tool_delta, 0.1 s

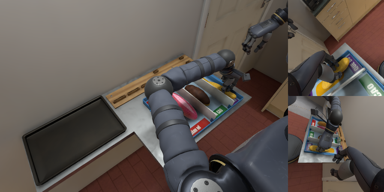R 482 486 687, 0 100 0, -99 0 -11, 24, tips 15 27 124, 24 66 126, 7 66 125, -10 40 66, -21 39 59. L 374 634 579, -11 99 -6, -86 -13 -49, 14, tips 18 -30 125, 21 -62 126, 4 -55 124, -10 -40 66, -21 -39 60. Base. Camera 672, -3 75 66, 100 4 0

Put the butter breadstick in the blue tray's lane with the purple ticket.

R500500500 L499501500499500501499t500499500i499500500m500501500l500500500 B500500500
